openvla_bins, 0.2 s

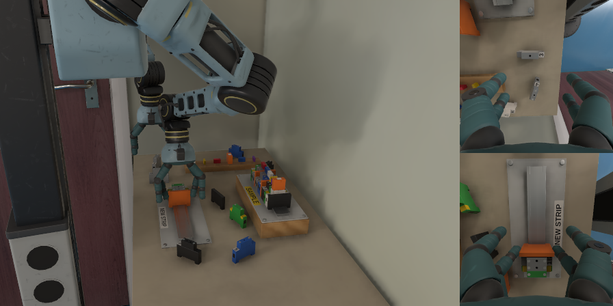R -126 105 1011, 3 99 13, -98 6 -21, 91, tips 19 -53 131, 19 53 131, -19 35 133, -19 -34 133. L -226 -16 1183, -2 92 39, -99 4 -15, 91, tips 19 54 131, 19 -54 131, -19 -54 131, -19 53 131. Base. Camera 542, 3 -92 -39

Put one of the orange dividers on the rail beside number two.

142 119 106 133 120 126 207 128 128 128 128 128 128 128 134 128 128 122 128 136 140 109 128 127 128 210 128 128 128 128 128 128 128 128 128 128 128 128 128 128 128
